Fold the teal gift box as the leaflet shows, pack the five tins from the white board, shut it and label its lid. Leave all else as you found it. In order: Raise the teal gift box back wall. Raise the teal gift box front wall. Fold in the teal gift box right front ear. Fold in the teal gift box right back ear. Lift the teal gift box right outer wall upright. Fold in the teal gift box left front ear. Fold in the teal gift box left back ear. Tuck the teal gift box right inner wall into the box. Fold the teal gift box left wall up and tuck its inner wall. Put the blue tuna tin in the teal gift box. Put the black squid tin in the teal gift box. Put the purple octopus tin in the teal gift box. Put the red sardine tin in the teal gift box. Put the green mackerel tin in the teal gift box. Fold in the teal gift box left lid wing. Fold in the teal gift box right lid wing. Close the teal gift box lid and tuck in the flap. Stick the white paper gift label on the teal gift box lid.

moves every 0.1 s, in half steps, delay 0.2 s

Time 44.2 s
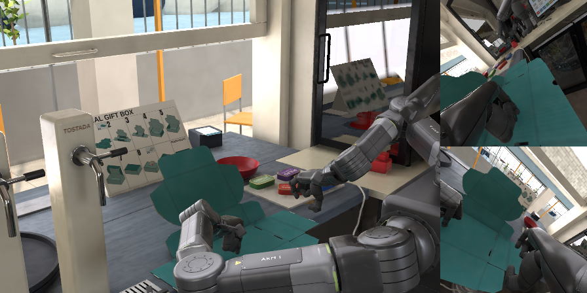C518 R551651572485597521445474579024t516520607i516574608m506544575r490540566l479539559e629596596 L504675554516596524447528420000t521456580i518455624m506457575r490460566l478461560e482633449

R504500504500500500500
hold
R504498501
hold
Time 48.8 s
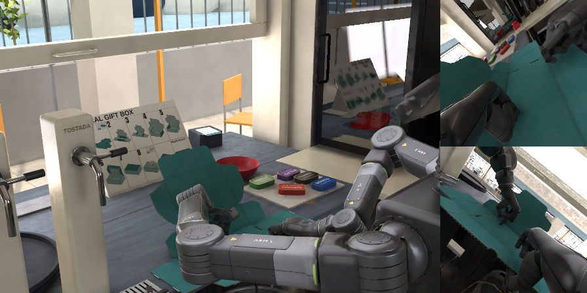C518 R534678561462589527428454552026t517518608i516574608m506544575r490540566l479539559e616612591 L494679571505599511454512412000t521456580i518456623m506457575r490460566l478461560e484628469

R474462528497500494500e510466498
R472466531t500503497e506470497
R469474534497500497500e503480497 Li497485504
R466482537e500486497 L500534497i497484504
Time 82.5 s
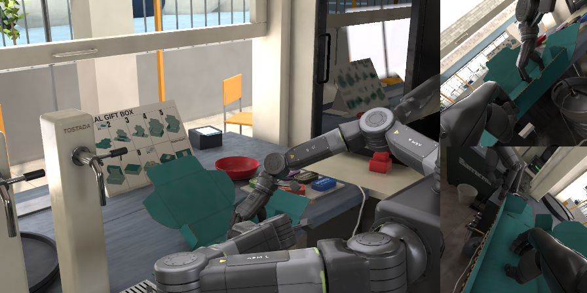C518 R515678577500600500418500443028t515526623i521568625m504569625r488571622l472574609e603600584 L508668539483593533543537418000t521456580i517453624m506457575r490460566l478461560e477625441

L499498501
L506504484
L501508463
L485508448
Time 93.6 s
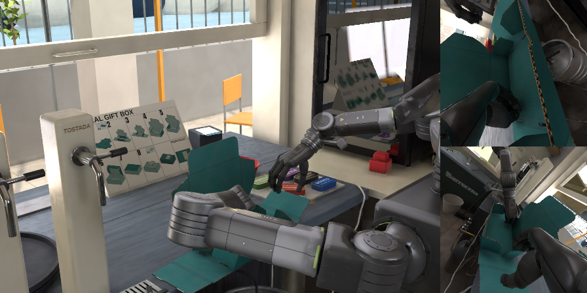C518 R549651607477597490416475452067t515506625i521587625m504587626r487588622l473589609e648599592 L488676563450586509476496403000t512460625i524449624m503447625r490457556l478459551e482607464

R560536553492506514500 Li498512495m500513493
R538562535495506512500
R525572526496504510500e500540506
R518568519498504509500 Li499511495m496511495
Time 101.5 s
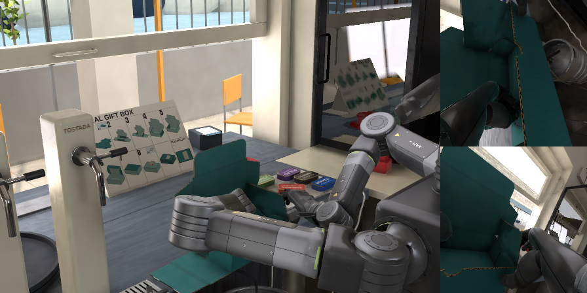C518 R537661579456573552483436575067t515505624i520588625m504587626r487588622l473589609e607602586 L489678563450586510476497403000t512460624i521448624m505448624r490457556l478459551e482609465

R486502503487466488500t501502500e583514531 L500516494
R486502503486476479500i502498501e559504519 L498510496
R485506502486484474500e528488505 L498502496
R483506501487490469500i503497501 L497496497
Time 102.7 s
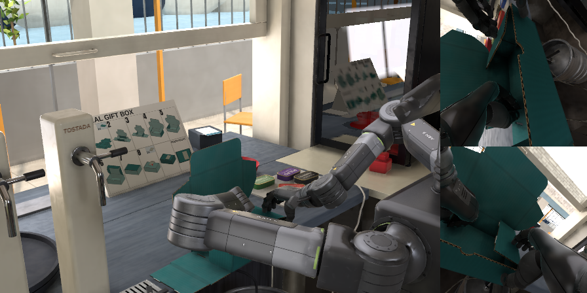C518 R532664580473591530446460574066t515507624i522588625m504588625r487588622l473589609e617596588 L488677562450586509476497403000t513460624i522447625m505448625r490457556l478459551e482608464

hold
hold
Ri499497501 Lt504471487m500513493
Ri499498501
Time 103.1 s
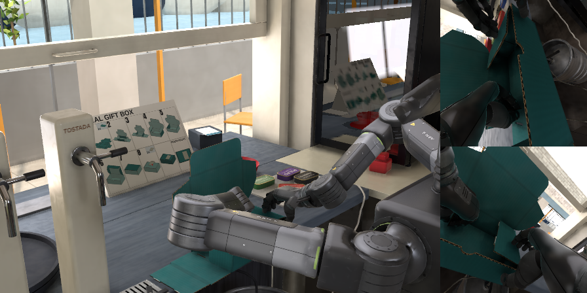C518 R532664580474592530446460574066t515507624i522587625m504588625r487588622l473589609e617596588 L488677562450586509476496403000t513460624i522447625m505448625r490457556l478459551e482608464

hold
hold
hold
hold
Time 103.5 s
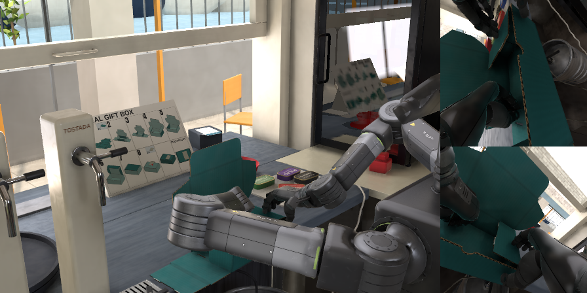C518 R532664580474592530446460574066t515507624i521586626m504588625r487588622l473589609e617596588 L488677562451586509476497403000t513460625i522447625m505448625r490457556l478459551e482608465

Ri499499499m501499501e509536511
Re519570520
Ri500500499e525590523
Re523598519
Rm500498501e522598512
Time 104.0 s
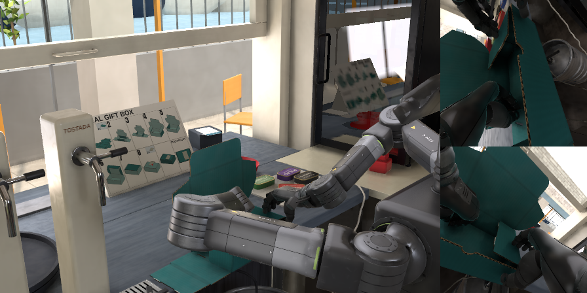C518 R532664580474592530446460574066t515507624i520586625m504588625r487588622l473589609e620606591 L488677562451586509476497403000t513460625i522447625m505448625r490457556l478459551e482608465

Re517594505
Ri500500501e513592498
Ri500501501e514596494
Re509596487
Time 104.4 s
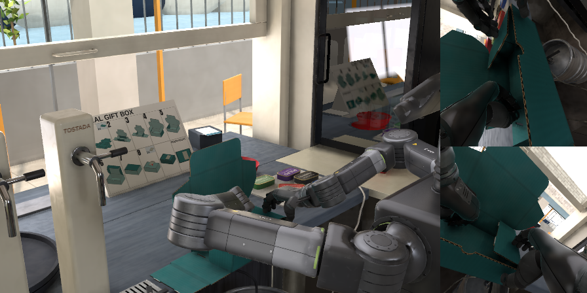C518 R532664580474592530446460574066t515507624i521587625m504588625r487588622l473589609e623623593 L488677562450586509476497403000t513460625i522447625m505448625r490457556l478459551e482608464

Re508592483
Re505590477
Re502590472
Rm500497501e500592465
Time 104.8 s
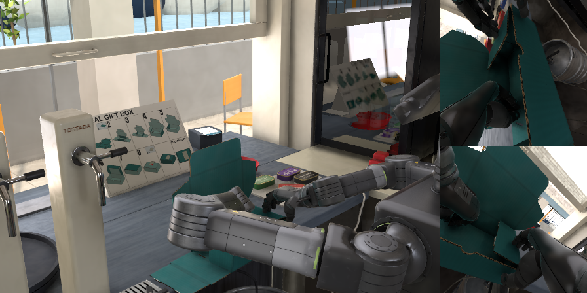C518 R532664580474592530446460574066t515507624i521588626m504588625r487588622l473589609e625640590 L488677562450586509476497403000t513460625i522447625m505448625r490457556l478459551e482608464

Re497590459
Ri501500499e492586452
Re491586448
R506510503497492494500e506562462
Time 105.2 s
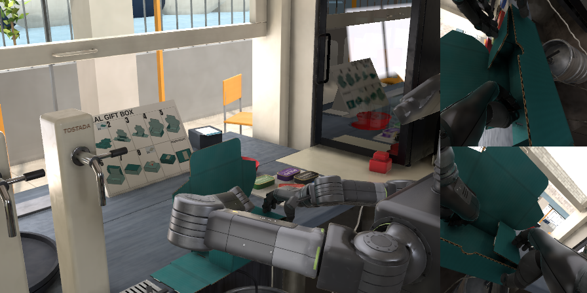C518 R532664580474592530446460574066t515507624i521588626m504588625r487588622l473589609e624657583 L488677562451586509476497403000t513460625i522447625m505448625r490457556l478459551e482608464

R507510507497476492500
R510508512497466489500i499500500
R511508515495460487500
R509506514494460489500
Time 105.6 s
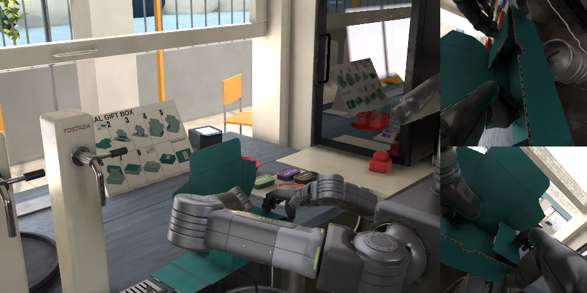C518 R533664580473592528438461568065t515507624i522588625m504587625r487588622l473589609e628663579 L488677562451586509476497403000t513460625i522447625m505448625r490457556l478459551e482608465

R509506514494460489500
R508506512495460487500m500501501
R508506512497458489500m500502501
R506508514495458490500m500503501
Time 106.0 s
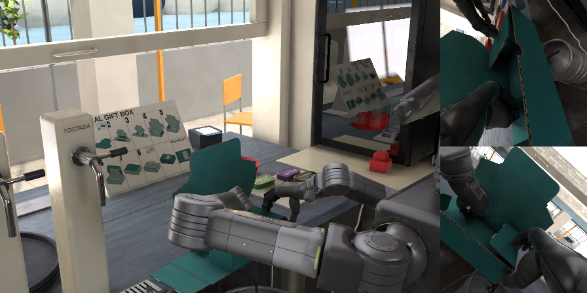C518 R534663583472594520420466549064t515507624i521588625m504585625r487588622l473589609e637658584 L488677562450586509476496403000t513460625i522447625m505448625r490457556l478459551e482608465

R506508514495458493500
R506508514497460494500m500504501
R505508513497460494500
R503508514497460494500m500504501
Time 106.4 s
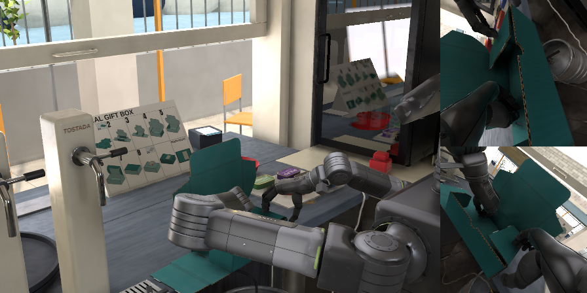C518 R535663585472595512408470525065t515507624i521588625m504586625r487588622l473589609e644654586 L488677562450586509476496403000t513460625i522447625m505448625r490457556l478459551e482608464

R503508514497458497500
R502508513497458497500
R498508511497460500500
R495508512499460501500
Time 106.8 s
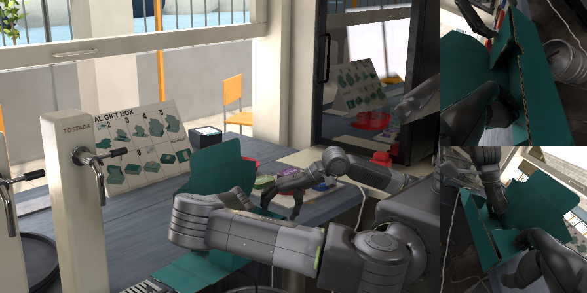C518 R536663588471596503404471499066t515507624i521588625m504588625r487588622l473589609e646650588 L488677562450586509476496403000t513460625i522447625m505448625r490457556l478459551e482608465

R493508513497458503500
R493508513499458501500
R493508510499458501500
R492508509497460503500
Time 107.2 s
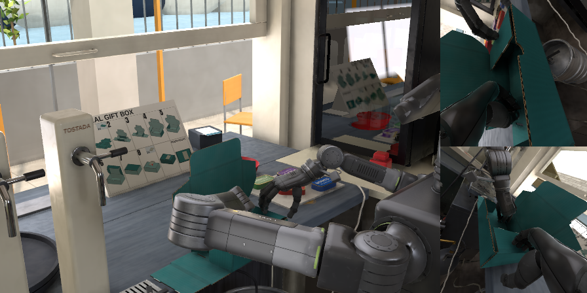C518 R535664591469595495409469474067t515507624i521588625m504589625r487588622l473589609e642650588 L488677563450586509476496403000t513460625i522447625m505448625r490457556l478459551e482608464

R489506509496458504500m500499500
R486506506496458504500
R486506506496458504500
R486506506495460506500
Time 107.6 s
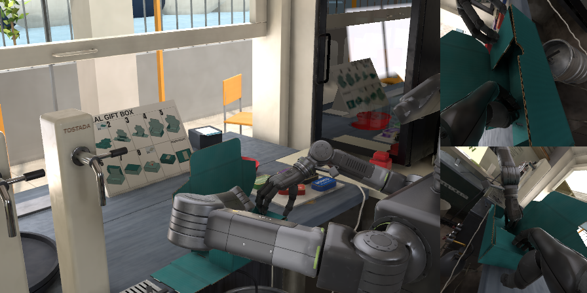C518 R533664593468594485420465451067t515507624i521588625m504589625r487588622l473589609e632650587 L488677563450586509476496403000t513460625i522447625m505448625r490457556l478459551e482608464

R486506506495460506500m500499500
R484504499497468503500m500498501
R482502487i500500501
R482502478503494497500
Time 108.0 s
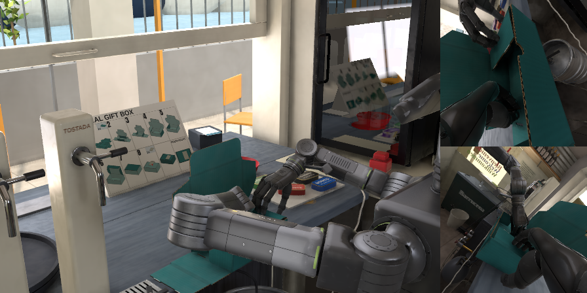C518 R530665594470591473438460433067t515507624i521588625m504589625r487588622l473589609e619646586 L488677563450586509476496403000t513460625i522447625m505448625r490457556l478459551e482608464

R483502477504500496500
R484502479504500496500m500499500e490492499
R484502479504500496500
R488502483
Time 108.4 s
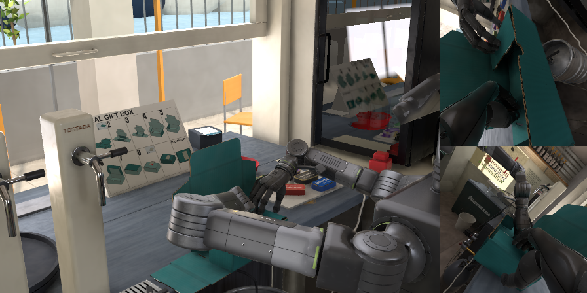C518 R526666591472592473440462430066t515507624i521588626m504587626r487588622l473589609e616646585 L488677562450586509476496403000t513460625i522447625m505448625r490457556l478459551e482608464

Lt503471487m500514492
hold
R501498499m500500499
hold
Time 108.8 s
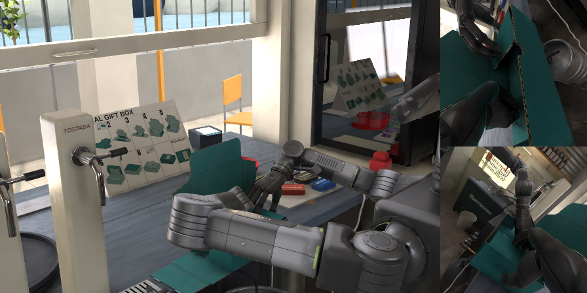C518 R524666589474593475440464429066t515507624i521588626m504587626r487588622l473589609e615645585 L488677562451586509476496403000t513460625i522447625m505448625r490457556l478459551e482608464

R501498499501500499500
Rt500501500i500502499
Rt500506500r500495500l499496500
R503500497503500497500l499496500
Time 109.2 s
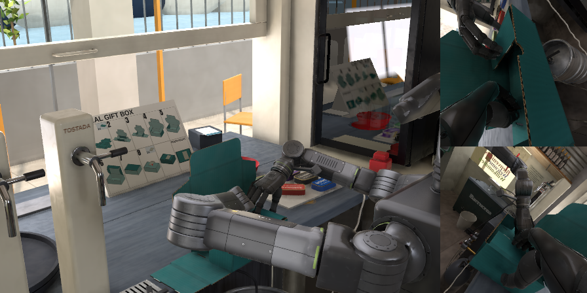C518 R524666589474593475440464429066t515507624i521588626m504588625r487588622l473589609e615645585 L488677562451586509476496403000t513460625i522447625m505448625r490457556l478459551e482608464

R501500496504500496500t500505500i500501500r500495500l499498500
R500498494507500495500t500504500r500495500l500502499
R500502494507500495500t500504500r500495500
R500506494507500493500t500507500i500494501m500498501r500501500l499502498
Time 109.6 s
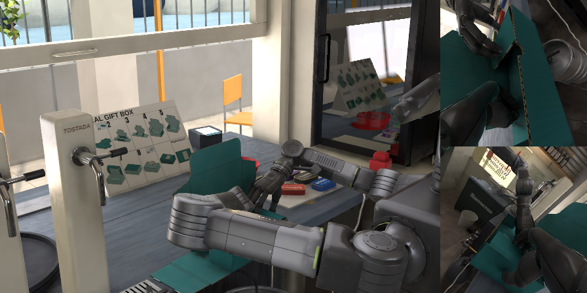C518 R524667589476594476439467428062t515512624i521590625m504588625r487583622l473583611e614644585 L488677563451586509476496403000t513460625i522447625m505448625r490457556l478459551e482608464

R498512496507500493500r500502500
R500518497508500491500m500497500l499500498
R501522499508500491500t501506500i500497500r500499500
R504520498508500491500t501506500m500498500l500499500
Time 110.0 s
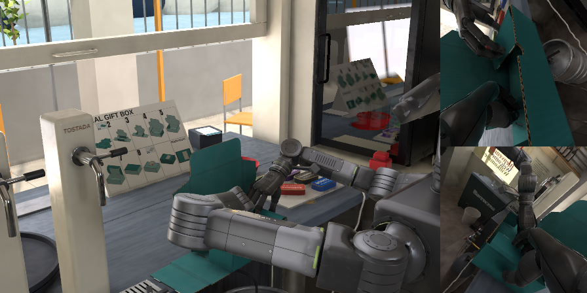C518 R524668589480596481438473427057t515514624i521586626m504586625r487582622l473584609e614644585 L488677563450586509476496403000t513460625i522447625m505448625r490457556l478459551e482608464

R503518500508500491500t500506499i500497499m500498500l500499500
R503514500508500491500t500506499i500496499m500498500r500499500l500498500
R503512500508500491500i500495500m500497500l500497500
R504510501510500493500t500504500m500496500r500499500l500497500
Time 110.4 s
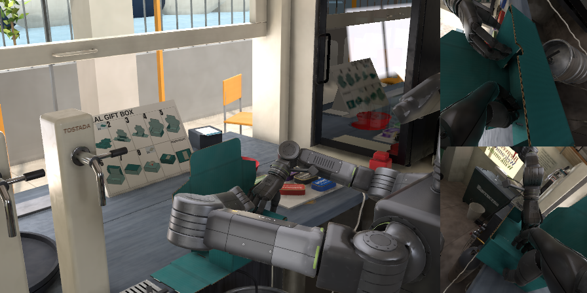C518 R525672589486598486436480426051t515518624i521584625m504584625r487581622l472583609e613643585 L488677562451586509476496403000t513460625i522447625m505448625r490457556l478459551e482608464

R504508501510500493500t500504500i500496500
R504506501508500491500t500504500i500496500r500499500l500498500
R504504501508500491500t500504500i500496500m500498500l500498500
R506502503508500491500i500496500m500497500r500499500l500497500
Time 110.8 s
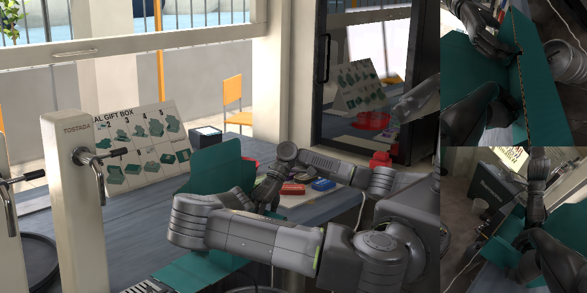C518 R526674590491599492435488425043t515522624i521580625m504580625r487580622l472580609e612642586 L488677562451586509476497403000t513460625i522447625m505448625r490457556l478459551e482608464

R506500503508500491500t500503500i500496500
R507500501508500491500t500504499i500496500m500497500r500499500l500497500
R507498504507500493500i500496500m500497500
R507498504t500503499i500496500r500499500l500498500
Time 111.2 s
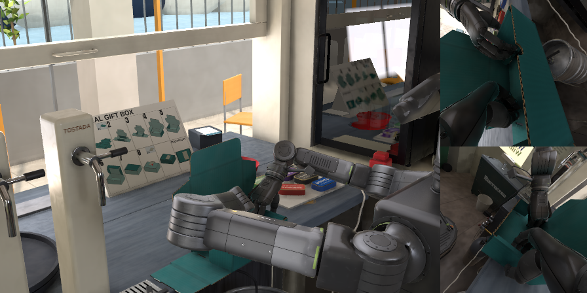C518 R526674590497600497435496424038t515525624i521578625m504578625r487579622l472577609e611640586 L488677562451586509476497403000t513460625i522447624m505448625r490457556l478459551e482608464

R506498503503500497500t500502500r500499500l500498500
Rt500502500m500498500
R504496498t500502500i500496500m500498500r500499500
R504494498t500502500m500497500l500499500
